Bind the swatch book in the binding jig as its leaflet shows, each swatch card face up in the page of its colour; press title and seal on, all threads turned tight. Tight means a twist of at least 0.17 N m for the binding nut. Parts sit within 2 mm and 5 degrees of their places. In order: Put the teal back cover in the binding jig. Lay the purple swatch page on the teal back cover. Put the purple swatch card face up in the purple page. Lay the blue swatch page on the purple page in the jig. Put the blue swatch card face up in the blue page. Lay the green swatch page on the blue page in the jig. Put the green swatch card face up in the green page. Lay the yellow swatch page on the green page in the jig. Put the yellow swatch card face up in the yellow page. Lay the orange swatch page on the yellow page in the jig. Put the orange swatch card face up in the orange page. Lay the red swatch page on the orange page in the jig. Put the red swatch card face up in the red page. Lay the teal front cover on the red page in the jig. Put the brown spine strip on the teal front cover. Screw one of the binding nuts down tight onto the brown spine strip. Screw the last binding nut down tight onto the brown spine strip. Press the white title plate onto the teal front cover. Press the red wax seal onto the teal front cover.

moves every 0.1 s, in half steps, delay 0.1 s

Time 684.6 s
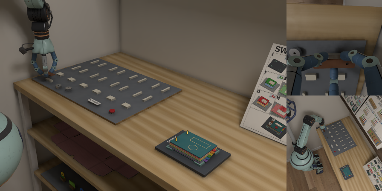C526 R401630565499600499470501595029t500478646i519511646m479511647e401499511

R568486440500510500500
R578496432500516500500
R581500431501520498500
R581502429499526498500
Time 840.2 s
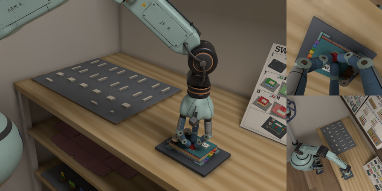C526 R539630441499600499429500570011t500488647i512507647m488507647e468518448

Rt500504498i496498498m504497498
R500504500t500509495i489494493m511493493
R500506500t500499500i499500500m501500500
R500506500
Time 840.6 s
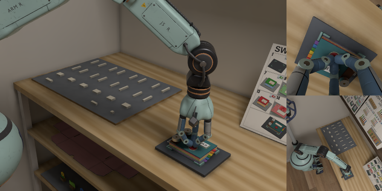C526 R539631441499600499429500570000t500493645i507504644m493504645e468518448

R500508500
R500510500t500499501
R500514500t500501499i498499499m502499499
Rt500504498i494496497m506496497
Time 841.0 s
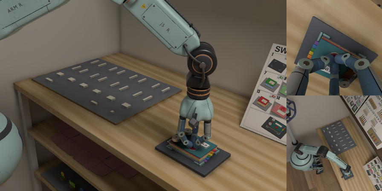C526 R539631441500600499429500570002t500491646i508505646m492505646e469518448

Rt500507497i491495495m509495495
Rt500508496i490494494m510494494
Rt500508496i489494493m511494493
R498512501i490494494m510494494
Rt500507497
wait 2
R498498501t500502498i495497496m505497496
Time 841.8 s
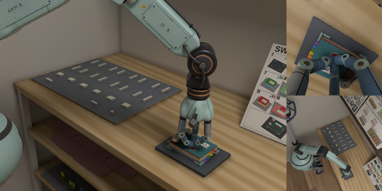C526 R539632440500600499429501570000t500493645i506504645m494504645e469519448

R498480501t500483503i512507502m488507502
R496456499t500468503i532518503m468518503
R486440496t500458501i537521502m463522502
R465436491i531518501m469518501
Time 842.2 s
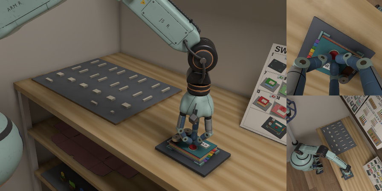C526 R538627441499600499429500570021t500480647i515509646m485509646e467516448

R446438485t500482499
R435442480i507504499m493504499
R431448479
R436454483
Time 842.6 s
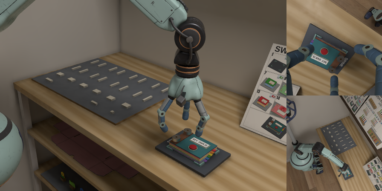C526 R528614438500600499429501570088t500448647i545526647m455526647e457502448

R446462485
R458470488
R470478490
R485490494
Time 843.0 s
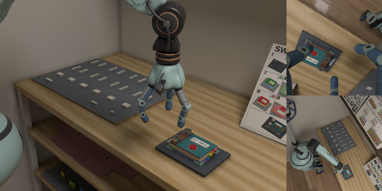C526 R516605434500600499429501570089t500447647i545526647m455526647e446492447

hold
hold
hold
hold
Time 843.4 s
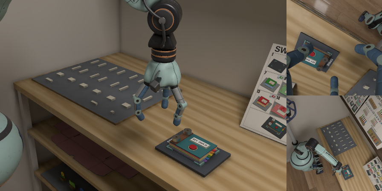C526 R514604433499600499429500570089t500447647i545526647m455526647e444491447

hold
hold
hold
hold
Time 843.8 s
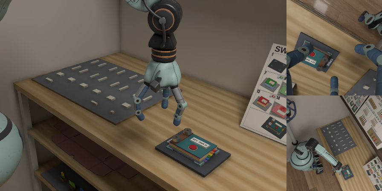C526 R514604433499600499429500570089t500447647i545526647m455526647e445491447

hold
hold
hold
hold
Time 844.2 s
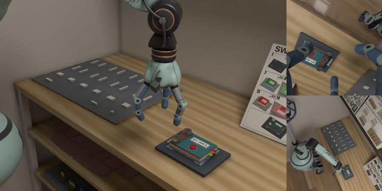C526 R514604433499600499429500570089t500447647i545526647m455526647e445491447

done
